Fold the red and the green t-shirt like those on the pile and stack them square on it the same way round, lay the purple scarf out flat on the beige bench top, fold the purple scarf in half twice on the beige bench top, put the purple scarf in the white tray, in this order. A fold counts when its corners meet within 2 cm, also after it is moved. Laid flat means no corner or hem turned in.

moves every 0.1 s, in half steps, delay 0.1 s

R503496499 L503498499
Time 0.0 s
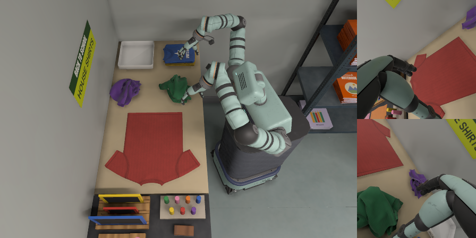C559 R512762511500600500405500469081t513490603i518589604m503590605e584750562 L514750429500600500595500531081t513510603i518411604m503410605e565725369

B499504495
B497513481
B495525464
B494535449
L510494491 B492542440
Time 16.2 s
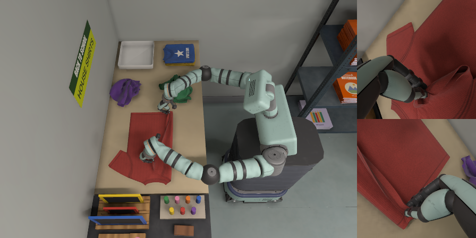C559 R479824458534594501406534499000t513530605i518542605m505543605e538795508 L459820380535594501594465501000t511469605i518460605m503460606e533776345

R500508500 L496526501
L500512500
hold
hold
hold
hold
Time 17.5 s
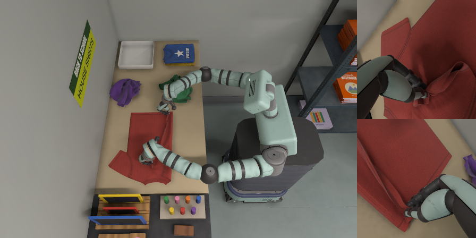C559 R478826458534594501406534499000t513530605i518542605m505543605e538796508 L458826380534594500594466501000t511469605i518460605m503460606e533780347

R503496499501500503500t503533483i498481490m499490494 L504496499499500502500t505467483i497519489m501510494
R504496499499500508500t501518492i499493496m499499498 L506496500499500508500t503482492i499506496m501500497
R504496499500500513500t500499498i500509500m499510500e504520506 L506496500499500515500t502501498i500489501m500489500
R504496499499500515500t499491499i500515500m499514500 L508494501499500515500t501511499i500484501m499486500
R503496499499500515500t499488500i500516500m498514500 L508494501499500515500t501514500i499482500m499486500
R503494499499500515500m499508500 L506494500501500515500t500512501m500490500
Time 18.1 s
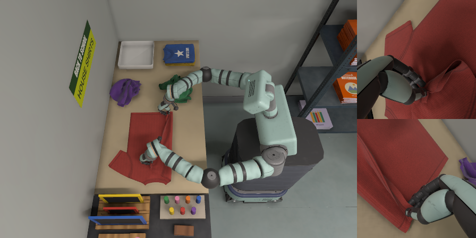C559 R479826457526597500403526499007t513530604i518549605m504551605e539799510 L458826380526597500597474501005t513469604i519452605m504451605e534781341

R505496498500500513500t500495500i500504500m499503500 L507496498502500511500t500505501i499495500m500495500
R504496499t500499500 L504496499500500506500i499500500m500499500
R502496501i500498500m500499500 Lt500499500i500502500
hold
Ri500499500 L504498499
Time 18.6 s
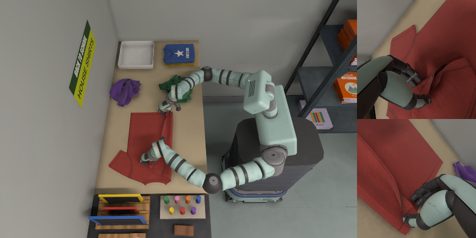C559 R478826457518598500402518499025t512520604i518559605m503558605e540801512 L459825380517598500598483501026t513480605i517441605m503442605e535781337

hold
hold
hold
R503498497499502508500 L502496501500500506500
R505498491499502516500 L504498501500500513500
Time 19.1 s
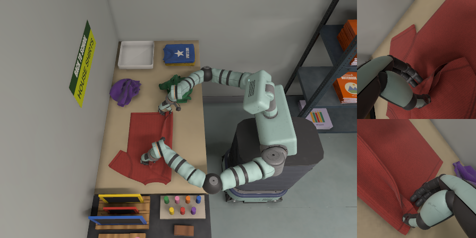C559 R478826457517599500401517499024t512521604i518558605m503558605e540801512 L459826380517599500599483501024t513479605i518442605m503442605e536781337

R508496490499500521500 L504498499500500519500e509502480
R508498488500500525500 L503498499500502525500
R508498490501500528500 L501498498502502526500
R504498493499500527500 L498500499502500524500
R499498496498500518500 L493498502501500517500
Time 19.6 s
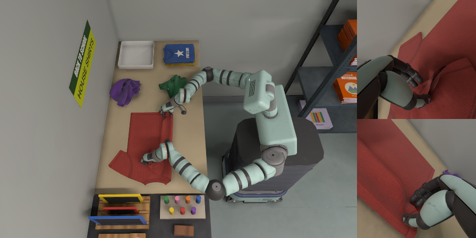C559 R479826454494600500400494500024t512521604i518558605m503558605e543805515 L458826380496600500600504500024t513479605i518442605m503442605e538781330

R492498499499500510500 L487498500499500508500
R480498502501500504500 L475496500501500504500
R470498502 L466496501
R461496502 L461496502
R459496503 L460496499
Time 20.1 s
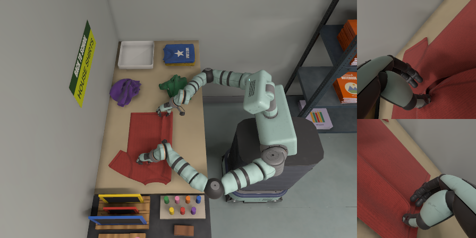C559 R473826454488599500401488500024t512521604i518558605m503558605e543807514 L450826380490599500599510500024t513479605i518442605m503442605e537783332

R461494502500500500500 L465496499500500500500
R466494501501500498500 L468494500
R470486502499500497500 L472488501501500498500
R473480504499500496500 L477480500499500497500
R475472504499500496500 L479472499499500497500
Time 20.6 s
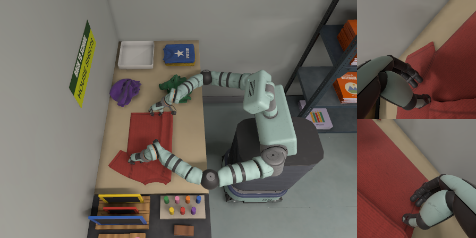C559 R462825455490600499400490500024t512521604i518558605m503558605e540805508 L440825380492600501600508500024t513479605i518442605m503442605e534784343

R478470503499500496500 L481470500499500496500
R483474501501500496500 L487474502
R489480501501500496500 L495480502
R496488501 L503488499500500500500
hold
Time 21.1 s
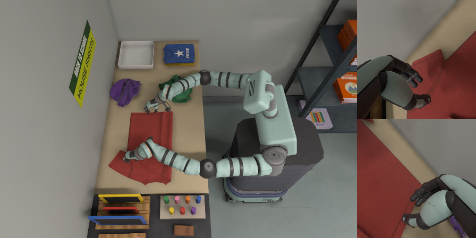C559 R457819456495600500400495500024t512521604i518558605m503558605e537799503 L436819380495600500600505500024t513479605i518442605m503442605e532781354

hold
hold
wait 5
B503500500
B513500500
R500498500 B525500500
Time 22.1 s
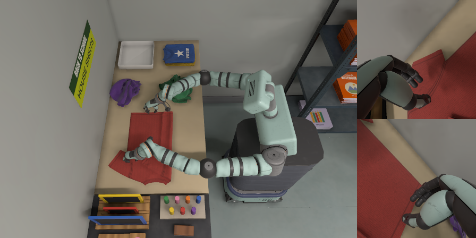C559 R456819456494600500400494500024t512521604i518558605m503558605e534799503 L435818380495600500600505500024t513479605i518442605m503442605e529781354

L498506499 B536500500
B542500500
B543500500
B540500500
B532501500
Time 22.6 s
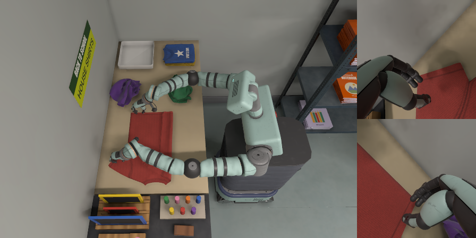C559 R436820456495600500400495500024t512521604i518558605m503558605e517799503 L415820380495600500600505500024t513479605i518442605m503442605e512781354

B520501500
B508500500
hold
L515492501
hold
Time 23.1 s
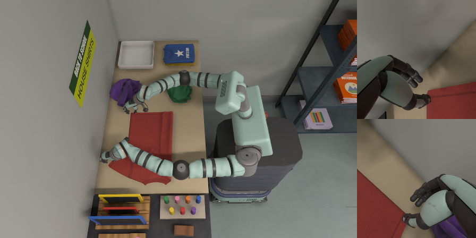C559 R428819455494600500400494500024t512521604i518558605m503558605e507799503 L407818380495600500600505500024t513479605i518442605m503442605e503781353

hold
hold
hold
hold
R508502503501500498500 L511502499501500498500
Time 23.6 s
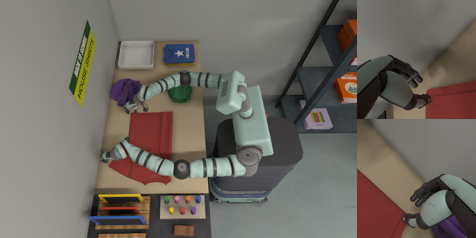C559 R427819455495600500400495500024t512521604i518558605m503558605e507799503 L407819380495600500600505500024t513479605i518442605m503442605e502781353

R506512506 L511512498
R506518508499500496500 L511518498499500496500
R508520507500500494500 L511522498500498494500
R508522507500500494500 L511524498499498496500
R505522504 L509522499499500497500
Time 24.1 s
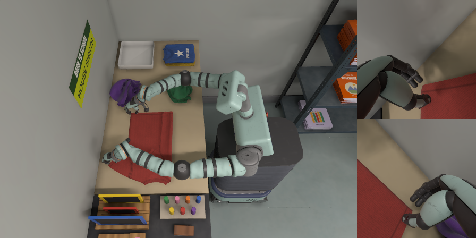C559 R429823457498600500400498500024t512521604i518558605m503558605e508801504 L408824380498600500600502500024t513479605i518442605m503442605e502783353

R504516501 L508516501
R504510501 L506510500
R504504501 L507504498
hold
hold
